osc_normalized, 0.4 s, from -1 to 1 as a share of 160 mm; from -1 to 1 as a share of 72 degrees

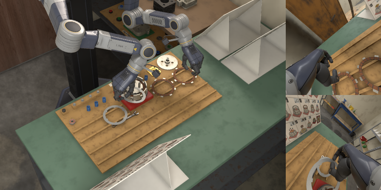R 522 -143 142, 1 -5 -100, 0 -100 5, 1, tips 18 34 107, 19 55 107, 7 44 66, -10 42 59, -22 41 53. L 547 218 102, 7 0 -100, -100 0 -7, 14, tips 18 -27 107, 17 -67 108, 7 -44 74, -10 -40 66, -22 -39 60. Base. Camera 1306 -699 1303, -49 42 -76, 61 79 3

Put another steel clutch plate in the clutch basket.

[-0.384, 0.299, -0.006, 0.000, 0.000, 0.000, 1.00, 0.000, 0.000, 0.000, 0.000, 0.000, 0.000, 0.000, 0.000, 0.000, 0.000, 0.000, 0.000, 0.000, 0.000, 0.000, -0.002, 0.001, -0.001, 0.000, 0.000, 0.000, 0.73, 0.000, 0.000, 0.000, 0.000, 0.000, 0.000, 0.000, 0.000, 0.000, 0.000, 0.000, 0.000, 0.000, 0.000, 0.000, 0.000, 0.000, 0.000]
